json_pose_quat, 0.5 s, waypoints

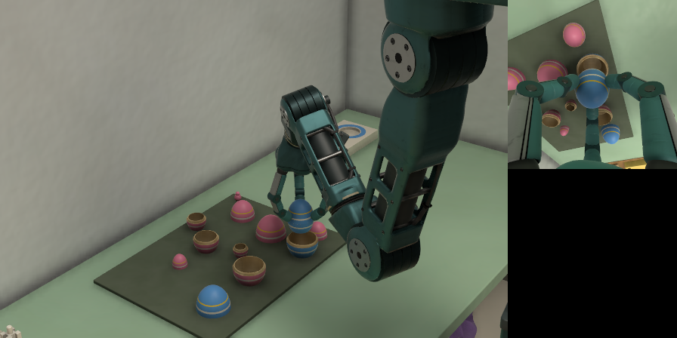R 367 -212 103, 0 0 -100, -50 87 1, 40, tips 0 -28 152, 24 14 152, -26 15 152. Base. Camera -201 954 869, 44 -77 -46, -88 -48 -3
{"arm": {"position": [0.367, -0.212, 0.103], "rotation": [0.002, 0.259, -0.966, -0.003], "gripper": 0.040, "thumb": [0.000, -0.028, 0.152], "index": [0.024, 0.014, 0.152], "middle": [-0.026, 0.015, 0.152]}, "base": [0.000, 0.000, 0.000]}

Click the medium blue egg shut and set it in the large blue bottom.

{"arm": {"position": [0.363, -0.215, 0.072], "rotation": [-0.001, 0.262, -0.965, 0.001], "gripper": 0.025, "thumb": [0.000, -0.020, 0.149], "index": [0.013, 0.007, 0.147], "middle": [-0.016, 0.009, 0.148]}}
